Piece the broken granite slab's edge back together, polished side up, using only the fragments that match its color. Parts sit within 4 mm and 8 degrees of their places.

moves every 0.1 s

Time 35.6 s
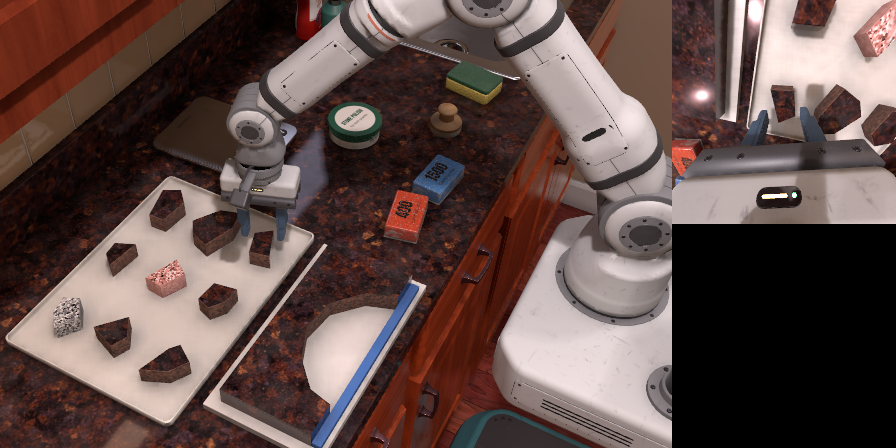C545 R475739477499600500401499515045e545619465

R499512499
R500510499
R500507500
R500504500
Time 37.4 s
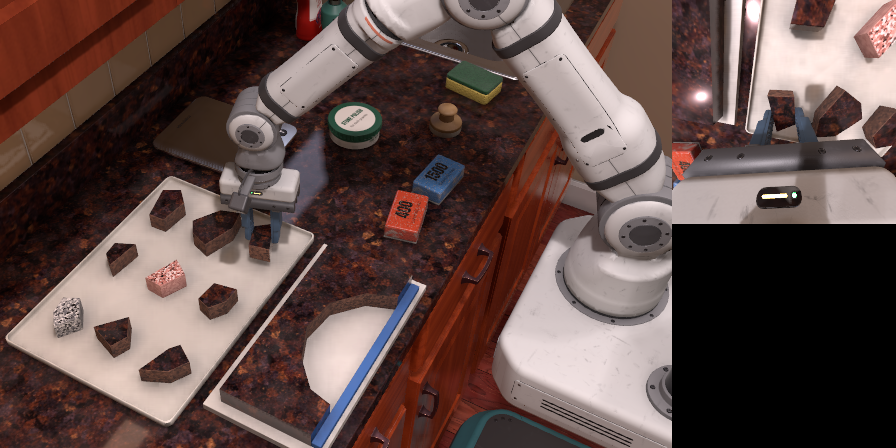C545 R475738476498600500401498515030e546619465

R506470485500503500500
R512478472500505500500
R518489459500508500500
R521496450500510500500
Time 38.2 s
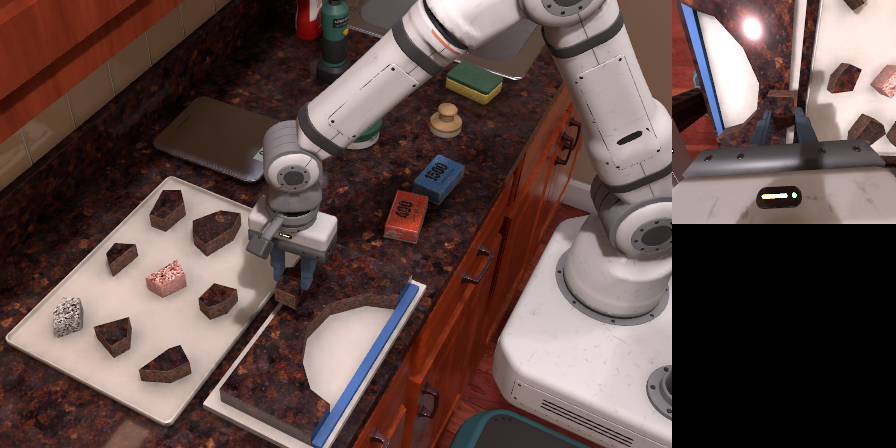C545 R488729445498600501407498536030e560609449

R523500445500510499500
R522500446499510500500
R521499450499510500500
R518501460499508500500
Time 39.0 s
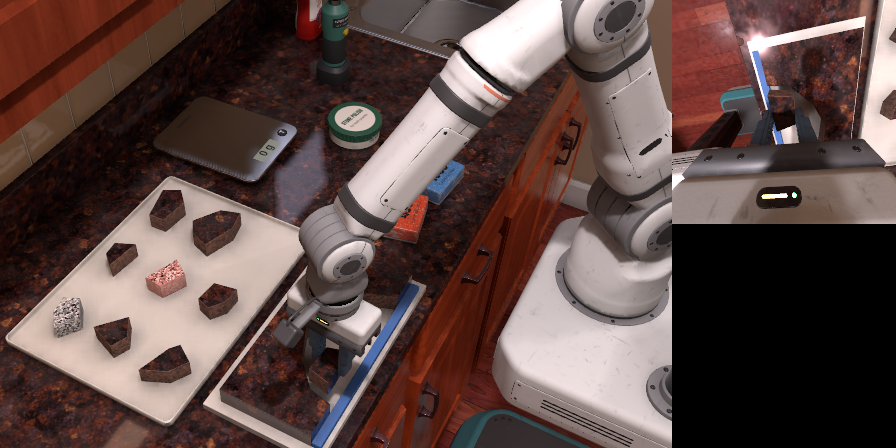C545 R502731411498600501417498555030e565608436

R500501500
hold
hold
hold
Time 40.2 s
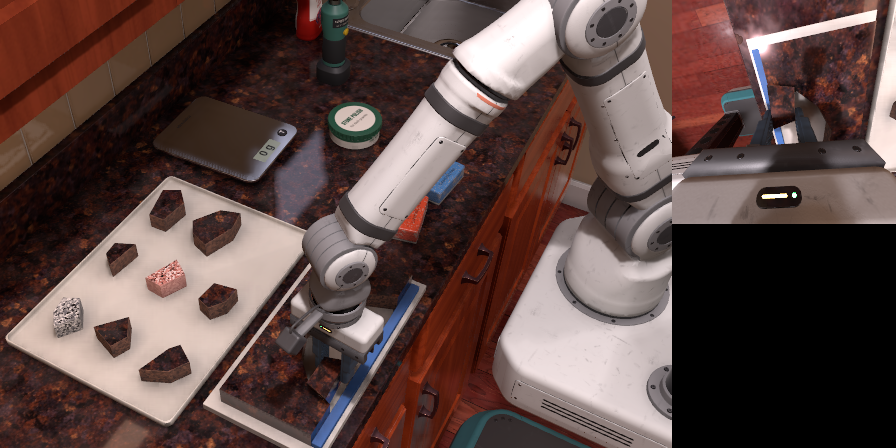C545 R503735411499600500417499556030e563609436

R499512499
R499513499
R500511499
R500508498
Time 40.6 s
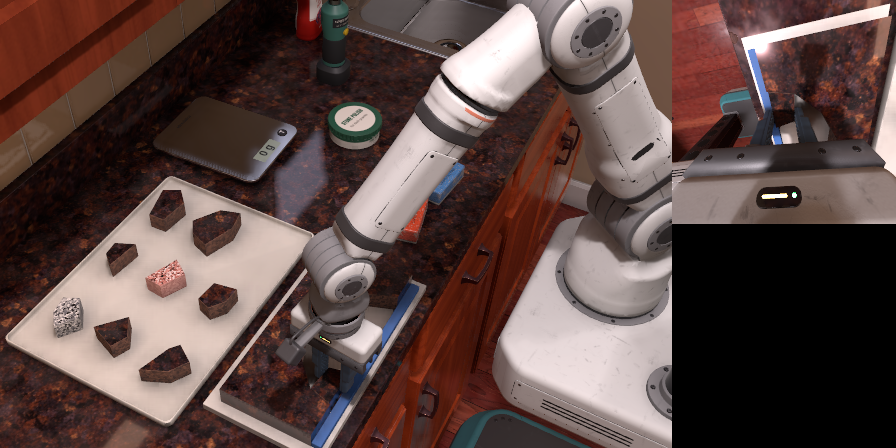C545 R503740411498600500417499556030e560611434

R500505498
R500503498
hold
hold
hold
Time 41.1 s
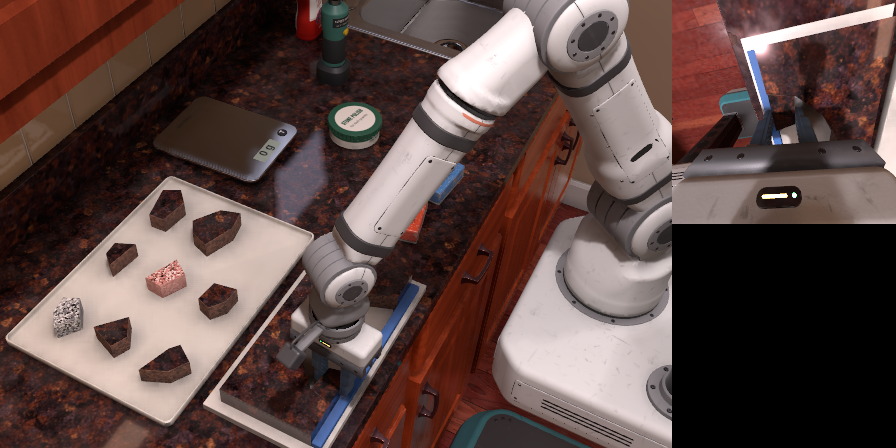C545 R503742410498600500417498556030e559612434

R500500499500500499523
hold
hold
hold
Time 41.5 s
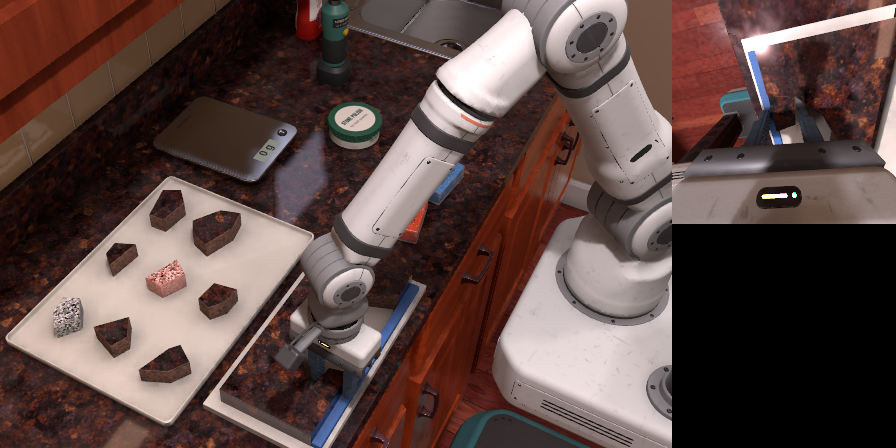C545 R503742410499600500417499556045e558612433

hold
hold
R500498500
R500494500
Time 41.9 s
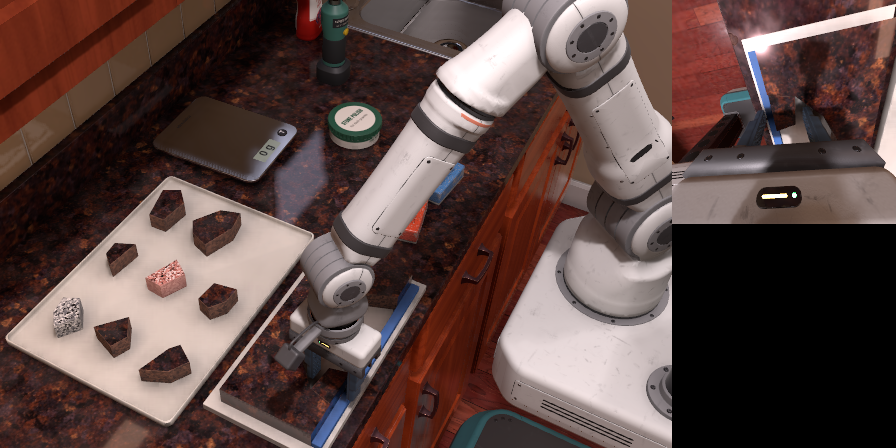C545 R503742410499600500417499556053e559612433

R500487500
R500479500
R494479502500501500500
R484486505500503500500
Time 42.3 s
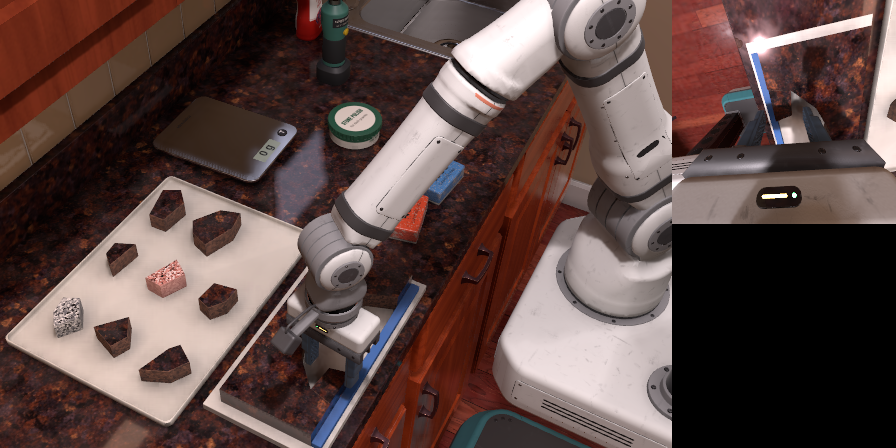C545 R502734410499600500417499556053e562609435

R468495509500505500500
R453499513500508500500
R444500516500510500500
R440500517500510500500
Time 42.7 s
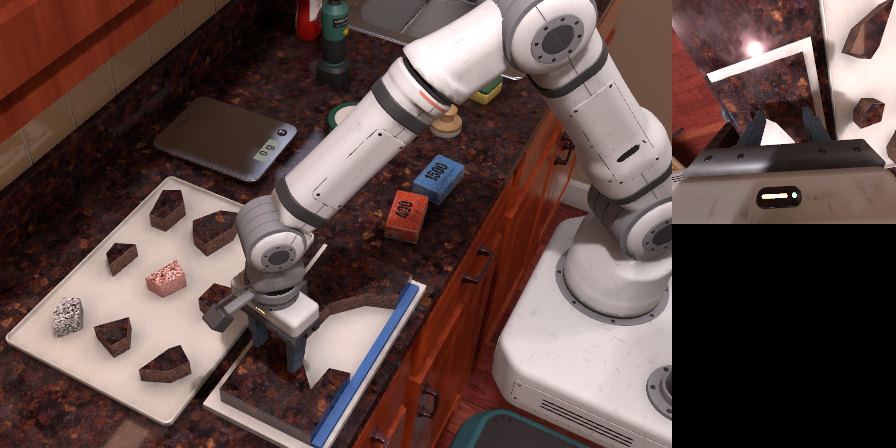C545 R481733416499600500425500566053e553615437

R439501517500510500500
R438501517500511500500
R438500518500511501500
R438500518500510501500
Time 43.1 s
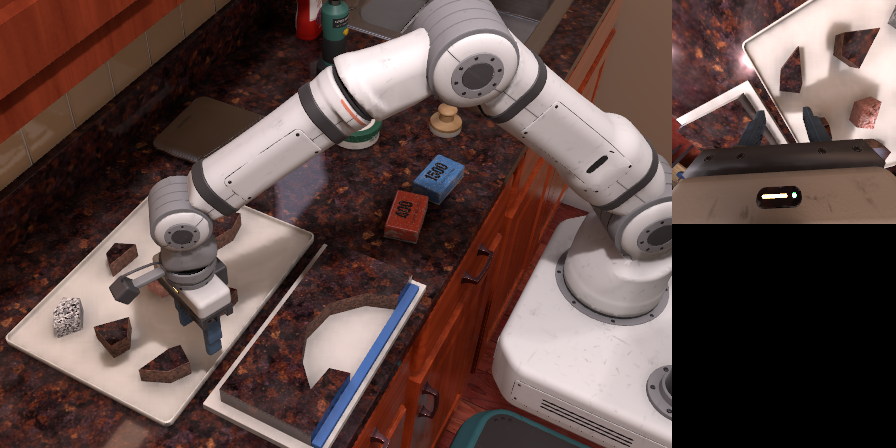C545 R454733424500600500437500577053e536627440

R439501517500510500500
R440502516500510500500
R449505514500509501500
R462510511500506501500
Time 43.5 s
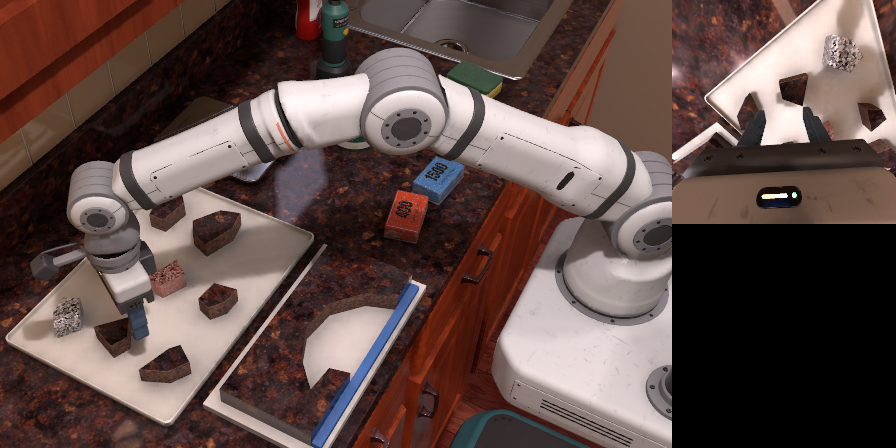C545 R431734431500600500448500585053e521647443

R477512507500504501500
R490510502
R497505500
hold
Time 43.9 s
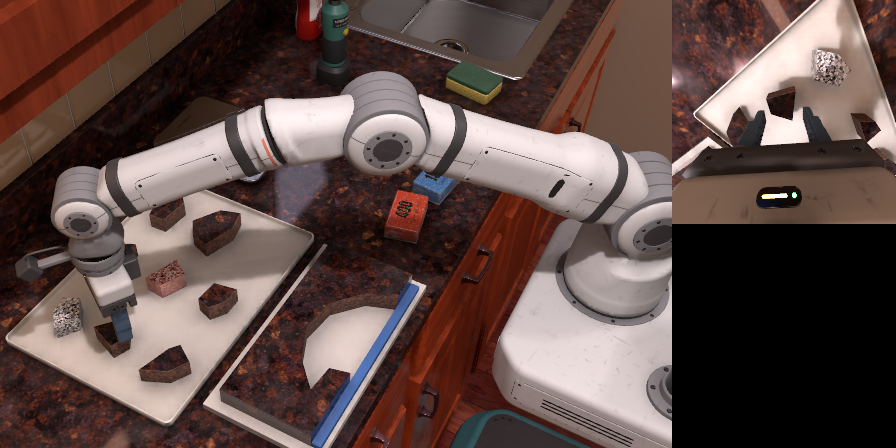C545 R427738432500600500450500587053e516656443

hold
hold
hold
hold
R502503498501500500500
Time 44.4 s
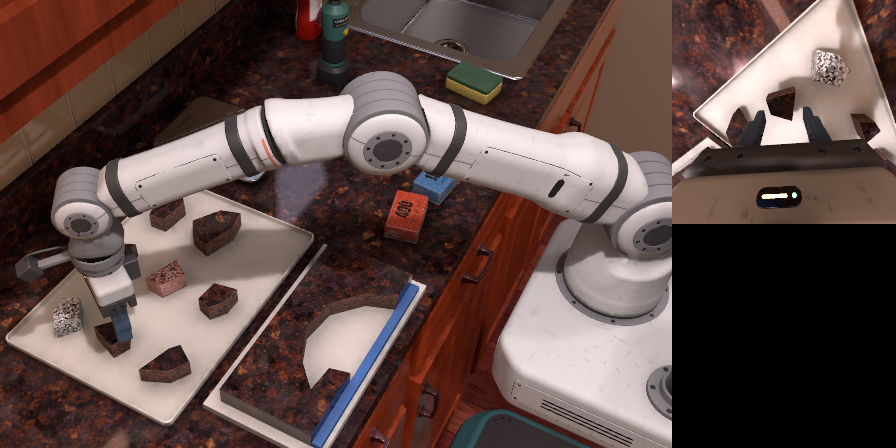C545 R427738432500600500450500586053e516656443

R503506498
R502509498
R501511499
R501511499
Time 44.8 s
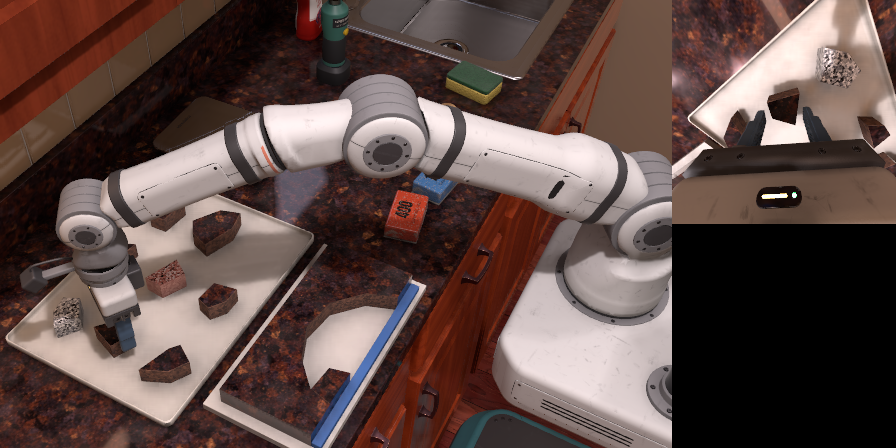C545 R428742431500600501450499586053e516656443

R500507499
R500503500
hold
hold
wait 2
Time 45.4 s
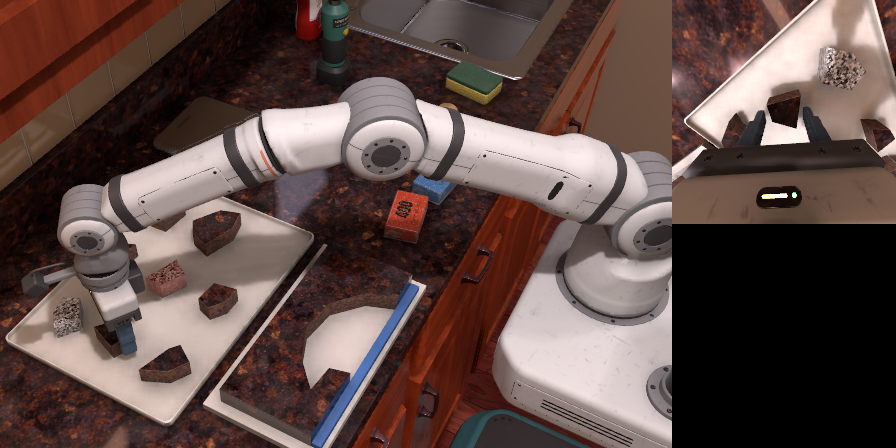C545 R428744431500600501450499586053e516657443

R500500500500500500460
R500500500500500500460
R500500500500500500460
hold
R501499500500500500460
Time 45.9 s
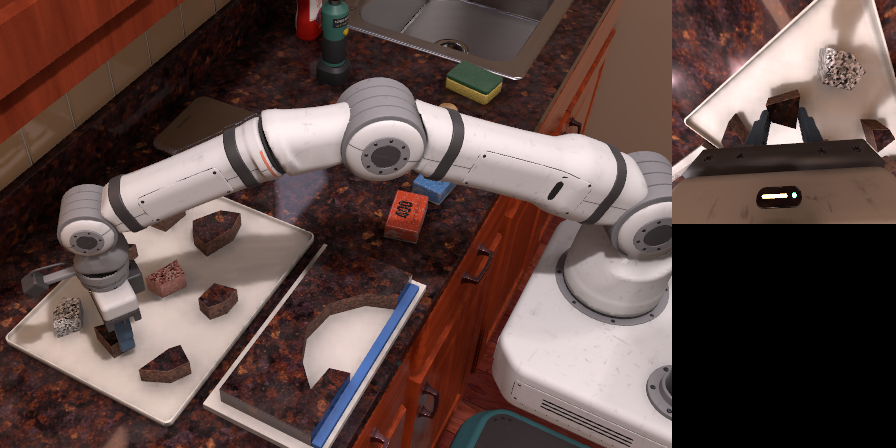C545 R428744431500600501450499586039e516657443

R501499500500500500490
R500499500500500500490
R500496500500500500490
R500491500
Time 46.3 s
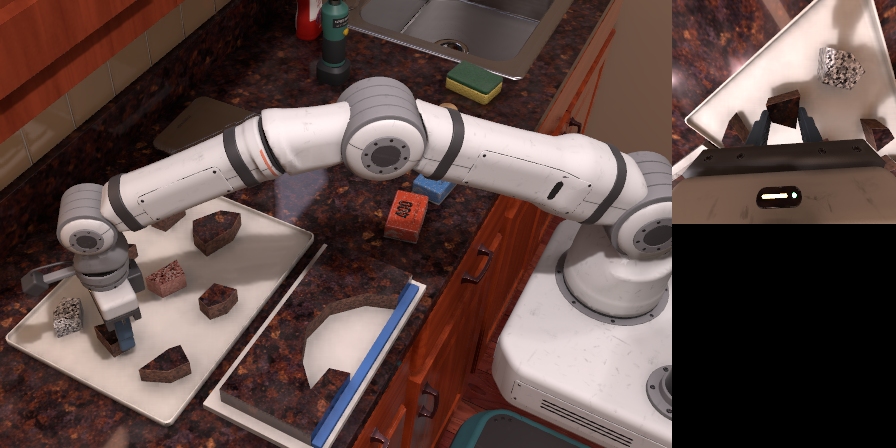C545 R428743431500600501450499586039e516657443

R501480500
R502471500500501501500
R511470501500508500500
R522474502500516500500
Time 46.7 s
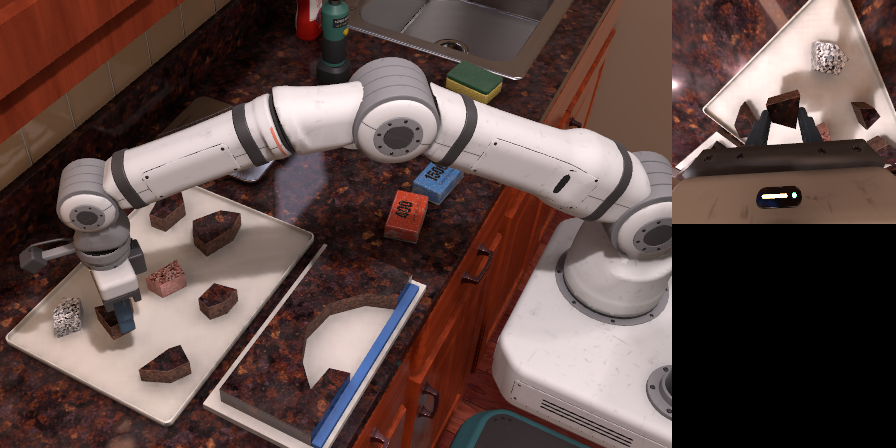C545 R431732431499600501457499590039e519651443

R536484503500527500500
R548492504500536500500
R554497505500542500500
R556499506500543500500
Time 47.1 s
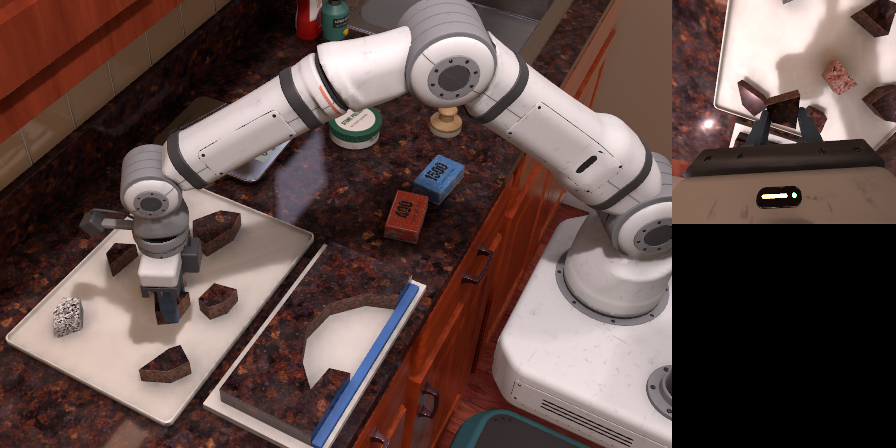C545 R451729433499600500510500600039e532631444

R557500506500544499500
R557499506500544499500
R557499506500544499500
R557499505500544499500
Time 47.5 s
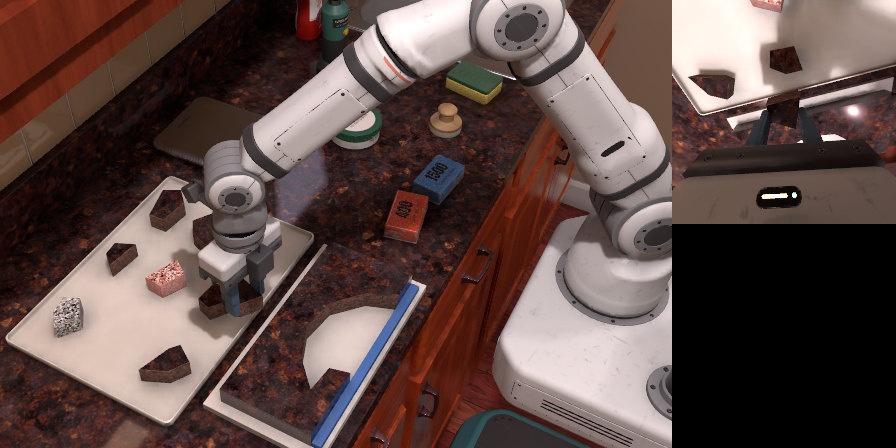C545 R475729436499600500568500573039e548617446

R557499505500544499500
R557499505500544499500
R557499506500544500500
R556499506500543500500
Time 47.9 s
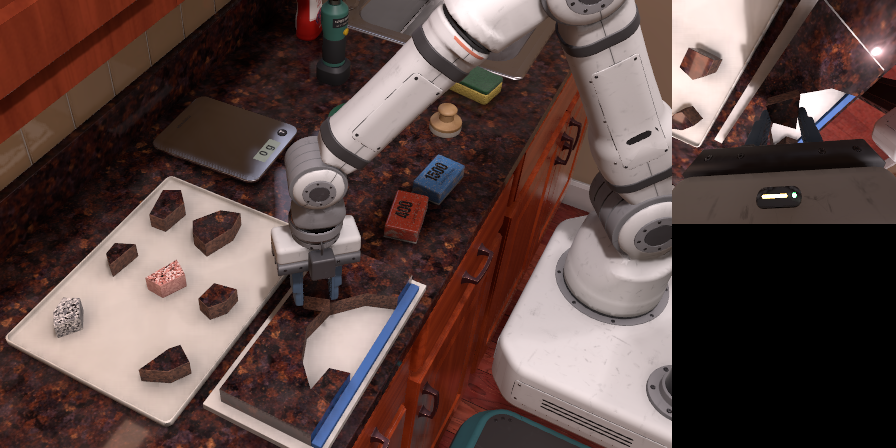C545 R500729438499600500599501517039e564607448

R553499505500541499500
R547500504500537499500
R534505503500527499500
R520509502500516500500
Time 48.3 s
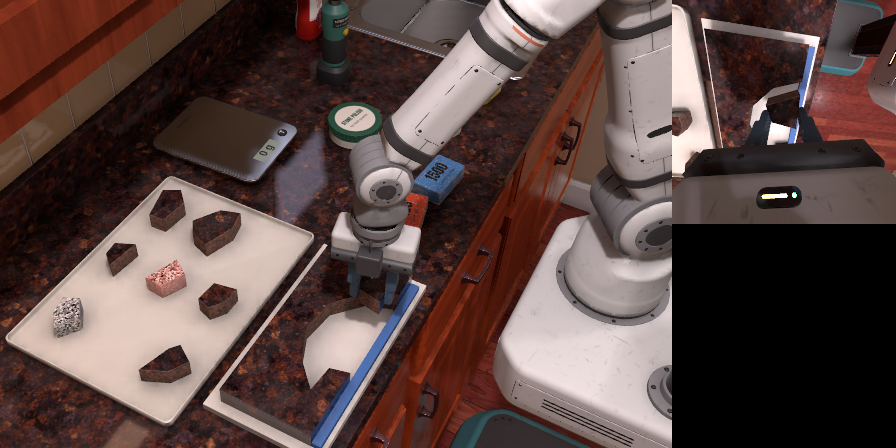C545 R517731440500600499595500470039e577602449

R508509501500508500500
R503506500
hold
R500501500
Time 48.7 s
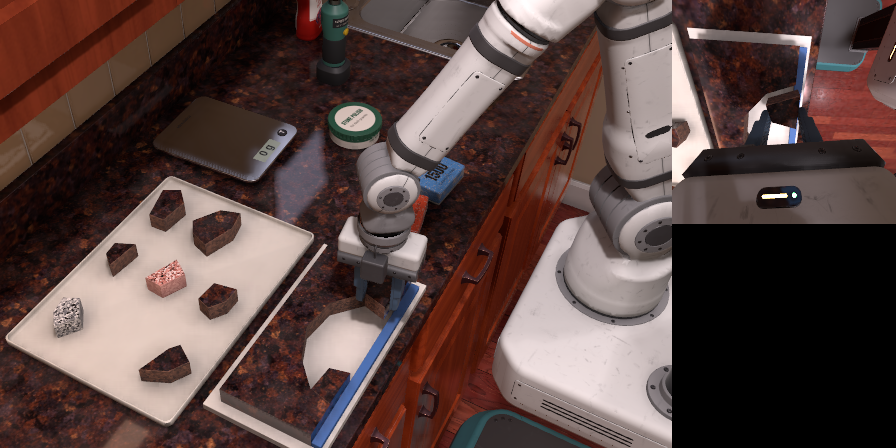C545 R519733440499600499594500466039e576602449

hold
hold
R499500501
R498500503499500499500
R498501502
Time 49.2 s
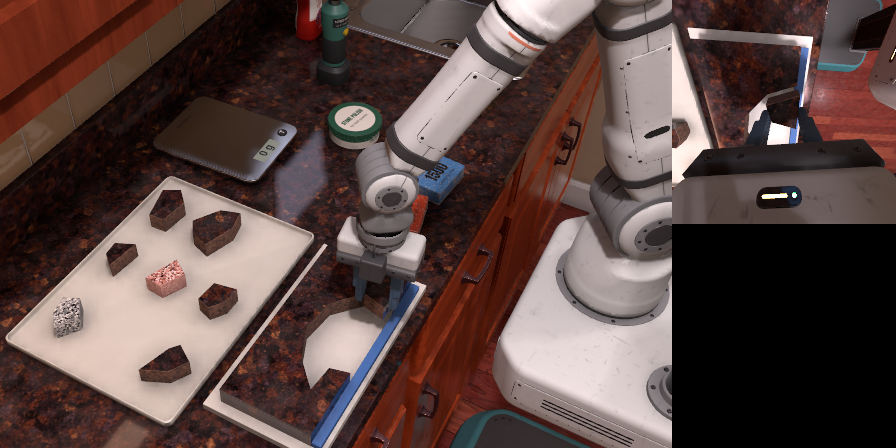C545 R518733440500600499594500466039e575602449

R499502501
R500502500
R501503500
R500506500
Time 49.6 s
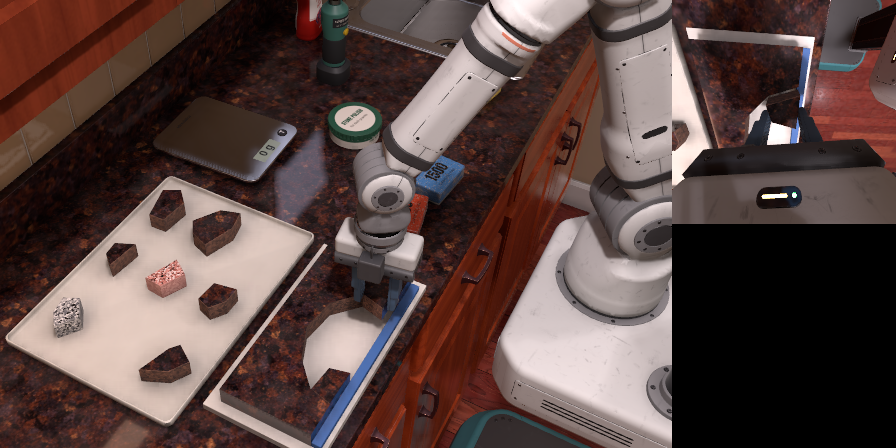C545 R518734441500600498594499466039e574603449

R500509500
R500511500
R501512500
R501511501
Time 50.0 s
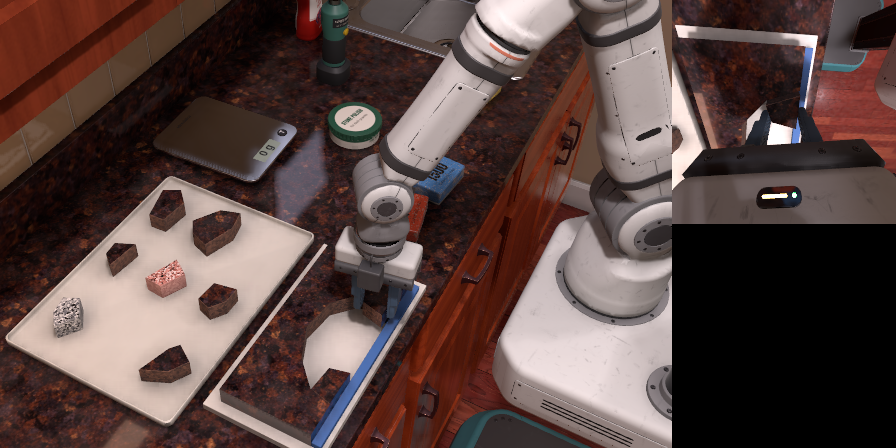C545 R518739441500600498594499466039e570604449

R502508501
R502505501
R502502501
R501501500
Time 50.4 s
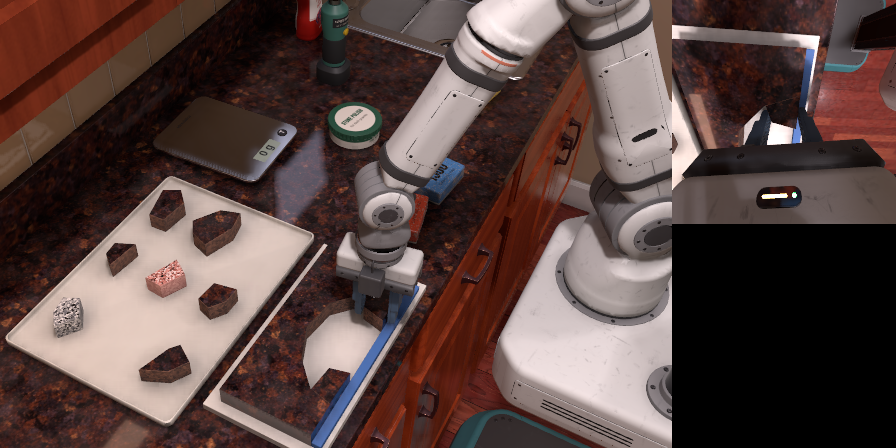C545 R518742441500600498594499466039e568605449

hold
hold
R501500500500500500510
R501500500500500500504
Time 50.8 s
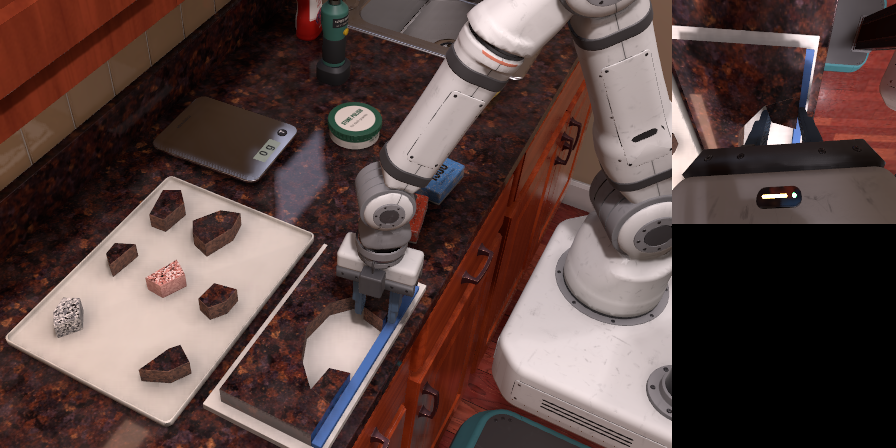C545 R518742441500600498594500466041e568605449

hold
hold
R499497500
R500493500
